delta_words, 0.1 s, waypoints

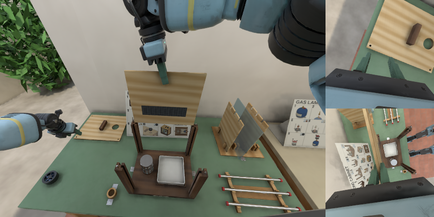R 8 181 363, 25 97 -2, -6 0 -100, 6. L -528 573 445, -4 92 38, 99 0 10, 50. Base. Head -6 40. Camera 659, 0 65 76, 100 0 0

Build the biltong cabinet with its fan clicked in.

R right 2 down 4 near 1 close 6 L right 0 tipaway 0 B500500500 E500501
